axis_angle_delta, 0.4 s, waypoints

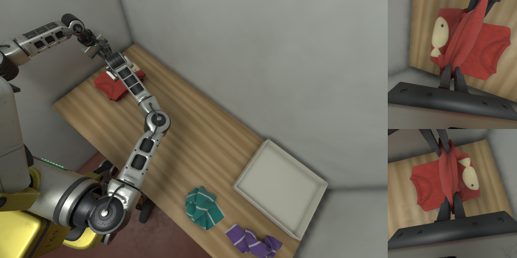R 581 91 922, 33 35 -87, 89 -42 17, 10. L 634 203 919, 18 -19 -96, -92 30 -24, 10. Base. Camera 163 -375 1653, 35 5 -94, 34 -94 8

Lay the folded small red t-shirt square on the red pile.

right position: -1.8 0.9 -2.6; rotation: 0.28 0.79 0.54 4.2; gripper: 0.8
left position: -1.6 1.0 -2.5; rotation: 0.42 0.90 -0.14 4.5; gripper: 0.8
base: 0.0 0.0 0.0
